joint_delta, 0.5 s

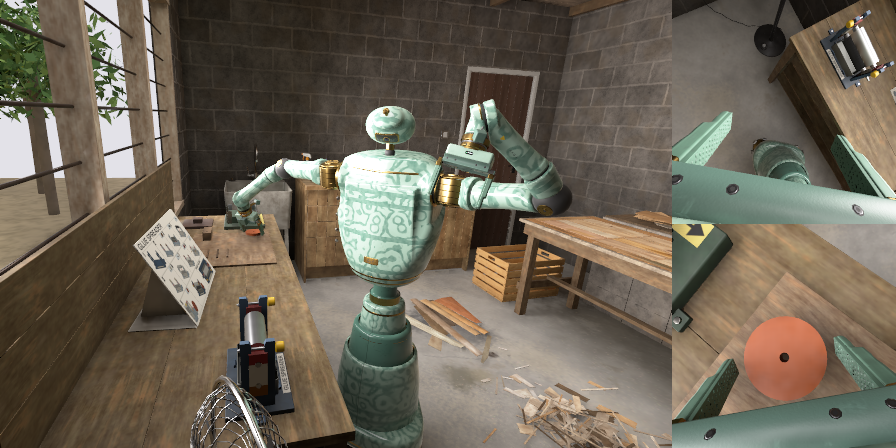R joints 88 107 -137 53 121 -72 -41, -46 -788 35, -44 -6 -90, -14 99 0, 106. L joints 102 71 -47 120 -132 143 1, 378 329 442, 40 -13 -91, 5 -99 16, 110. Torso joints 370. Base. Camera 1305 569 616, -82 -51 -27, -54 84 4

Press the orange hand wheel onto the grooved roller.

R514494474491508511491460
